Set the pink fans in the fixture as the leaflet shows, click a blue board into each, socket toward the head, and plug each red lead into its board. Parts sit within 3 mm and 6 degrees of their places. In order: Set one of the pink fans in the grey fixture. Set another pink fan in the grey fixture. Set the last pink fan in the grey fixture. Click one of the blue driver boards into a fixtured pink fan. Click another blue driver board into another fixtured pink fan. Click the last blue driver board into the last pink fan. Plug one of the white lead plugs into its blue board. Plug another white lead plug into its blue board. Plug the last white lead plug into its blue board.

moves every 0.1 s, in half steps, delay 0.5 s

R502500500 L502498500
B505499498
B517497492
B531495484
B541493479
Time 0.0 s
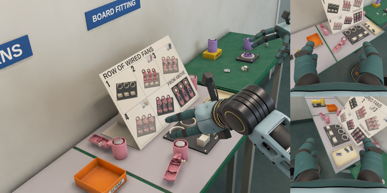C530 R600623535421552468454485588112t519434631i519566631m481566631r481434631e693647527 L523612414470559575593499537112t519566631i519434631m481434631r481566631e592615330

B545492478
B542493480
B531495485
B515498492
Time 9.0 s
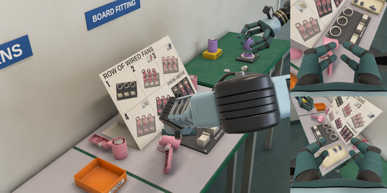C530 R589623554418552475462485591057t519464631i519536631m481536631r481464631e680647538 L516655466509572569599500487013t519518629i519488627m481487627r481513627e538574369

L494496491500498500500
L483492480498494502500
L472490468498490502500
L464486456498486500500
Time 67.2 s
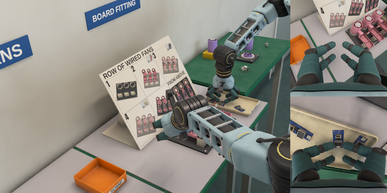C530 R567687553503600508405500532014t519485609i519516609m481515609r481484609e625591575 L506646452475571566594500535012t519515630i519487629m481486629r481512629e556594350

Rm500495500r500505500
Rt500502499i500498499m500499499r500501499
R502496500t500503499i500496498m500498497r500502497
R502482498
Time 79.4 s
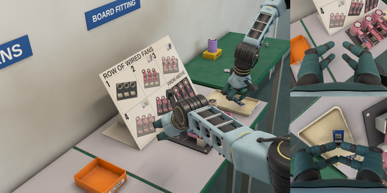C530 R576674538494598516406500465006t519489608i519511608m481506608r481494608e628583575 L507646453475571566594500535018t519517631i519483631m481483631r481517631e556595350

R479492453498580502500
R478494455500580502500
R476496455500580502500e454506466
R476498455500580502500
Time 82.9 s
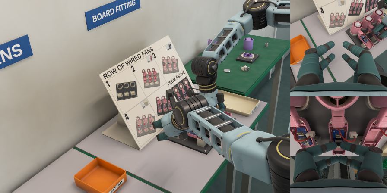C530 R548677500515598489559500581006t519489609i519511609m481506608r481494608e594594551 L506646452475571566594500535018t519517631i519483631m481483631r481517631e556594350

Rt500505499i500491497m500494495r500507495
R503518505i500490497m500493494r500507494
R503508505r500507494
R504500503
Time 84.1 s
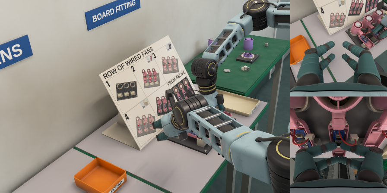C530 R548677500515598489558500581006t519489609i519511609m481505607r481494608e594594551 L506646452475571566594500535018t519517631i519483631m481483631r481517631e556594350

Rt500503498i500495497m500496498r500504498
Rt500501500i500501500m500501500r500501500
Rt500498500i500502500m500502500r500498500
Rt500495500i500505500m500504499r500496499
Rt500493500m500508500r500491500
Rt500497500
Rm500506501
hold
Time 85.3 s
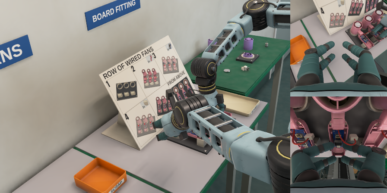C530 R548677500515598489558500581016t519484609i519516609m481514608r481486609e595594551 L506646452475571566594500535018t519517631i519483631m481483631r481517631e556594350

R519428561495506503500
R525444601493508507500e575468576
R527466634490512508500e594482583
R528486648488512510500e605492580
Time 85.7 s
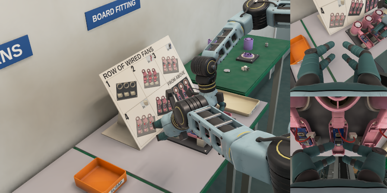C530 R549672500515598489559501581016t519484609i519516609m481516609r481484609e595592552 L506646452475571566594500535018t519517631i519483631m481483631r481517631e556594350

R527504652488512508500
R528522648490512508500
R526546629492512509500
R519570600495508507500
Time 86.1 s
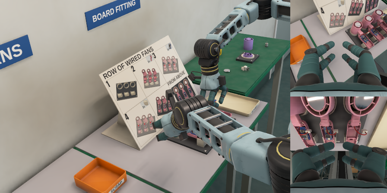C530 R552663515510598484562506578016t519484609i519516609m481516609r481484609e607587564 L506646452475571566594500535018t519517631i519483631m481483631r481517631e556594350

R514580564
R508572532500502502500
R504548511
R502524502
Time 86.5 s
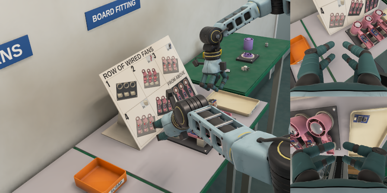C530 R556666540503597477567515573016t519484609i519516609m481516609r481484609e624589575 L507646452475571566594500535018t519517631i519483631m481483631r481517631e556594350

hold
hold
R502500498
hold
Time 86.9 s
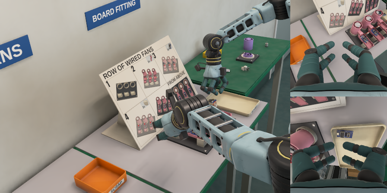C530 R558679549501597475568517571016t519484609i519516609m481516609r481484609e627595575 L506646453475571566594500535018t519517631i519483631m481483631r481517631e556594350

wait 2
R502512500
R502524500
R502532498
R502530498
R502520500
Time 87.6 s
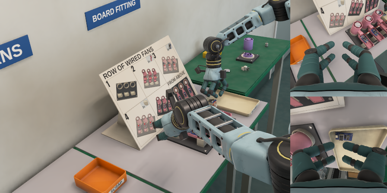C530 R558680549501597476568517571016t519484609i519516609m481516609r481484609e626596575 L506646453475571566594500535018t519517631i519483631m481483631r481517631e556594350

R502510500
hold
hold
hold
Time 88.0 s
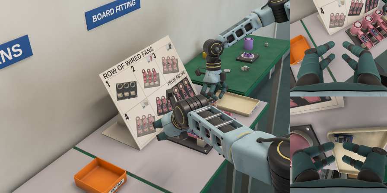C530 R558685548501597476568517571016t519484609i519516609m481516609r481484609e625598575 L506646453475571566594500535018t519517631i519483631m481483631r481517631e556594350

Rt500505500i500496501m500495500r500505500
hold
Rt500505500i500496501
Rt500505500i500496501m500495500r500505500
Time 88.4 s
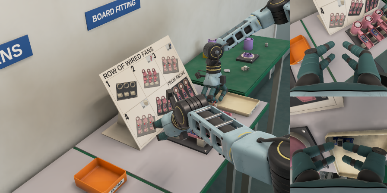C530 R558686548501597476568517571015t519484609i519515608m481516609r481484609e625598575 L507646452475571566594500535018t519517631i519483631m481483631r481517631e556594350

Rt500505500i500496501m500495500r500505500
Rt500505500i500496501m500495500r500505500
Rt500500499i500501500m500495500r500505500
Rt500502498i500498499m500499499r500501499
Rt500504496i500495496m500497496r500503496
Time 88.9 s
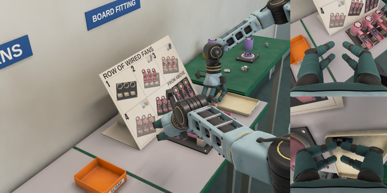C530 R558686549501597476568517571004t519490609i519510608m481511609r481489609e625598575 L506646453475571566594500535018t519517631i519483631m481483631r481517631e556594350

Rm500496496r500504496
R504496501t500505496i500493496m500495496r500505496
R510490502t500506496
R520486504m500495497r500505497
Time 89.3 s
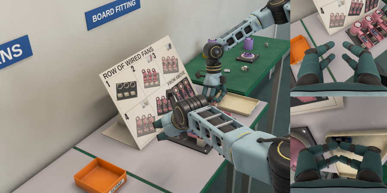C530 R558686548501597476568517571001t519491610i519509608m481507609r481493609e625598575 L506646452475571566594500535018t519517631i519483631m481483631r481517631e556594350

R532490504i500492495m500494496r500506496
R540496506t500507495i500491493
R545498509i500490492m500493495r500507495
R539502508500500500500
R527510505
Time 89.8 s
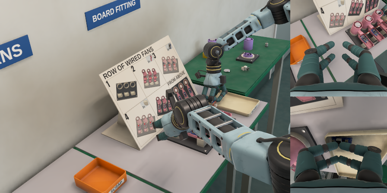C530 R559685549501597476568517571001t519492609i519509609m481506607r481494608e626598575 L506646453475571566594500535018t519517631i519483631m481483631r481517631e556594350

R514512503
Re496496499
hold
R502500498
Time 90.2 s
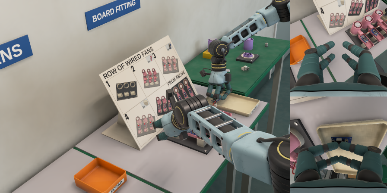C530 R565684550501597476568517571001t519492609i519509609m481505607r481494607e633597577 L507646452475571566594500535018t519517631i519483631m481483631r481517631e556594350

hold
hold
Rt500504497i500495497m500497497r500503497
Rt500501500i500500501m500499500r500499500
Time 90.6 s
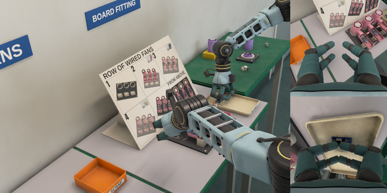C530 R567686550501597476568517571001t519492610i519509608m481505607r481494607e633597578 L506646453475571566594500535018t519517631i519483631m481483631r481517631e556594350

Rt500498500i500502500m500502500r500498500
Rt500495500i500505500m500504500r500496500
Rt500491500i500509500m500508500r500493500
Rt500494500i500506501m500508501r500493501
Rt500497499i500505501
R502500500r500497501
R502492500i500503501
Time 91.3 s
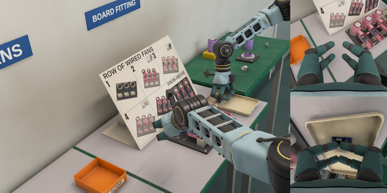C530 R568686550501597476568517571003t519491610i519510608m481507608r481492608e633596578 L506646453475571566594500535018t519517631i519483631m481483631r481517631e556594350

R502476500
R500464500502510500500i500501501r500499500
R498462500504528499500i500499500
R496468499505548497500i500498500
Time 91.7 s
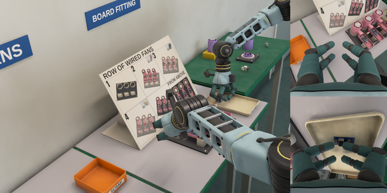C530 R567686550501597476568517571016t519484609i519516608m481515609r481486609e633596578 L506646452475571566594500535018t519517631i519483631m481483631r481517631e556594350

R494478499507564497500
R492486498507572495500
R490490498507574495500
R490492498505576493500
